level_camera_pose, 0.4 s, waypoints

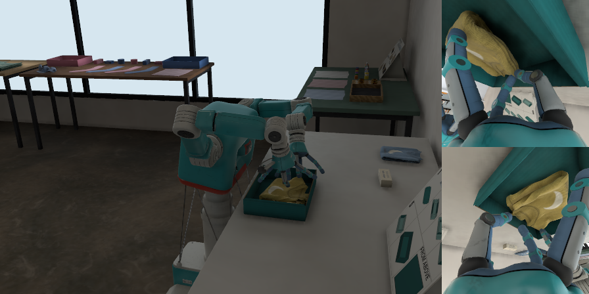R 203 658 1384, 23 95 23, 22 -28 93, 19, tips 0 -17 123, 96 0 109, 0 16 123, -92 0 112. L 271 716 1552, -1 82 -57, 32 55 78, 1, tips 0 7 123, 87 0 115, 0 -7 123, -88 0 115. Base. Camera 781, -1 35 94, 100 4 0
R551665596523595523522472593019t500500500i500500500m500500500r500500500 L568679638499582443532555578001t500500500i500500500m500500500r500500500 B500500500

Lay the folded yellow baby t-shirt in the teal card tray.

R551664596523594524522471593019t500500499r496500496 L571679636499582443532555577000t500497498m500505498 B500500499
